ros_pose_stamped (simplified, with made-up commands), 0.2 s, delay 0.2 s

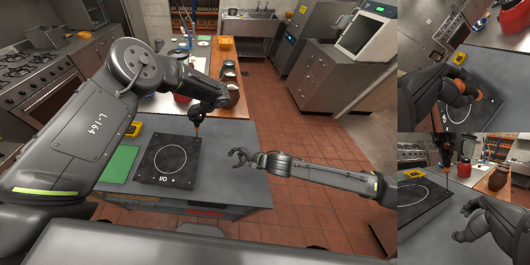R 417 -118 172, -10 51 -85, 98 21 1, 44, tips 13 11 105, 20 68 105, 6 68 105, -8 34 55, -18 33 50. L 571 60 259, -1 0 -100, -30 -95 0, 26, tips 13 -19 104, 20 -57 105, 5 -58 106, -9 -36 47, -18 -35 43. Base. Head 6 51. Camera 130 6 723, 62 6 -78, 10 -99 0
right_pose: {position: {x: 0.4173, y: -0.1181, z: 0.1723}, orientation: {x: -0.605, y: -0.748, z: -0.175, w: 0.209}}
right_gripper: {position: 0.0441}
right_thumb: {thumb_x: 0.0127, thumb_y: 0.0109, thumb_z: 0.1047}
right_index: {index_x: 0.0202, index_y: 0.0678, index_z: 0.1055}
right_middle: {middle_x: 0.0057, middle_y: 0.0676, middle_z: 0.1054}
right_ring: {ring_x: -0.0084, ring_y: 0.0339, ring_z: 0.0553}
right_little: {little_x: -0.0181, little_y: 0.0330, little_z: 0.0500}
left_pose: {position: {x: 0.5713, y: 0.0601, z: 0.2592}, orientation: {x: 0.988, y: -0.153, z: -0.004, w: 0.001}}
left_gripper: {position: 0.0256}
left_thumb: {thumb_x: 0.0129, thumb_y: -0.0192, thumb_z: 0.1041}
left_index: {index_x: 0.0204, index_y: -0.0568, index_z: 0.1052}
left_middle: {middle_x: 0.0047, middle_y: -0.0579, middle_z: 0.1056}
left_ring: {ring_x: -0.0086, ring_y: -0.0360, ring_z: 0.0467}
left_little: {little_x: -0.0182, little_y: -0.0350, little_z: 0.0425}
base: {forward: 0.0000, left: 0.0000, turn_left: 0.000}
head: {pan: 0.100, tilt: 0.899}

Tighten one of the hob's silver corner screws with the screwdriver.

right_pose: {position: {x: 0.4172, y: -0.1184, z: 0.1723}, orientation: {x: -0.605, y: -0.748, z: -0.175, w: 0.209}}
right_thumb: {thumb_x: 0.0129, thumb_y: 0.0110, thumb_z: 0.1048}
right_ring: {ring_x: -0.0085, ring_y: 0.0339, ring_z: 0.0545}
right_little: {little_x: -0.0179, little_y: 0.0330, little_z: 0.0501}
left_pose: {position: {x: 0.5701, y: 0.0584, z: 0.2534}, orientation: {x: 0.988, y: -0.153, z: 0.000, w: 0.000}}
left_gripper: {position: 0.0109}
left_thumb: {thumb_x: 0.0147, thumb_y: -0.0385, thumb_z: 0.0989}
left_index: {index_x: 0.0193, index_y: -0.0478, index_z: 0.1031}
left_middle: {middle_x: 0.0046, middle_y: -0.0478, middle_z: 0.1023}
left_ring: {ring_x: -0.0087, ring_y: -0.0361, ring_z: 0.0465}
left_little: {little_x: -0.0179, little_y: -0.0349, little_z: 0.0425}
base: {forward: 0.0000, left: 0.0002, turn_left: 0.000}
